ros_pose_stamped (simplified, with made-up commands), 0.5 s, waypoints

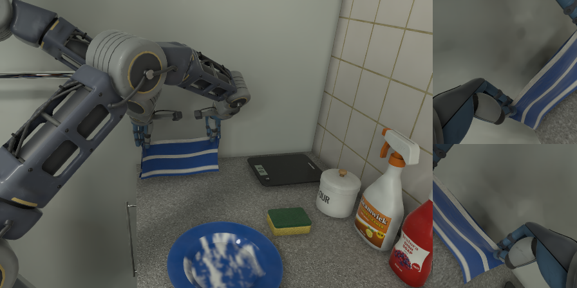R 849 -125 125, 4 5 -100, 65 76 6, 0, tips 13 30 103, 18 38 104, 4 36 104, -11 38 103. L 702 0 126, 4 5 -100, -65 -76 -6, 0, tips 13 -29 104, 18 -39 104, 4 -35 104, -11 -38 102. Camera 119 -580 537, 77 46 -45, 53 -85 4
right_pose: {position: {x: 0.8486, y: -0.1246, z: 0.1249}, orientation: {x: 0.345, y: 0.938, z: 0.030, w: 0.009}}
right_gripper: {position: 0.0000}
right_thumb: {thumb_x: 0.0128, thumb_y: 0.0296, thumb_z: 0.1031}
right_index: {index_x: 0.0179, index_y: 0.0383, index_z: 0.1042}
right_middle: {middle_x: 0.0036, middle_y: 0.0362, middle_z: 0.1044}
right_ring: {ring_x: -0.0105, ring_y: 0.0381, ring_z: 0.1025}
left_pose: {position: {x: 0.7021, y: 0.0004, z: 0.1257}, orientation: {x: -0.938, y: 0.346, z: -0.011, w: 0.030}}
left_gripper: {position: 0.0000}
left_thumb: {thumb_x: 0.0131, thumb_y: -0.0291, thumb_z: 0.1036}
left_index: {index_x: 0.0177, index_y: -0.0391, index_z: 0.1045}
left_middle: {middle_x: 0.0035, middle_y: -0.0354, middle_z: 0.1037}
left_ring: {ring_x: -0.0106, ring_y: -0.0381, ring_z: 0.1025}

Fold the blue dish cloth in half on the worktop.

right_pose: {position: {x: 0.8563, y: -0.1146, z: 0.1296}, orientation: {x: 0.345, y: 0.938, z: 0.030, w: 0.010}}
right_thumb: {thumb_x: 0.0179, thumb_y: 0.0634, thumb_z: 0.0839}
right_index: {index_x: 0.0138, index_y: 0.0173, index_z: 0.0907}
right_middle: {middle_x: 0.0049, middle_y: 0.0265, middle_z: 0.0983}
right_ring: {ring_x: -0.0105, ring_y: 0.0389, ring_z: 0.1017}
left_pose: {position: {x: 0.7097, y: 0.0107, z: 0.1297}, orientation: {x: -0.938, y: 0.346, z: -0.011, w: 0.030}}
left_thumb: {thumb_x: 0.0180, thumb_y: -0.0654, thumb_z: 0.0825}
left_index: {index_x: 0.0145, index_y: -0.0163, index_z: 0.0908}
left_middle: {middle_x: 0.0051, middle_y: -0.0266, middle_z: 0.0980}
left_ring: {ring_x: -0.0105, ring_y: -0.0387, ring_z: 0.1016}
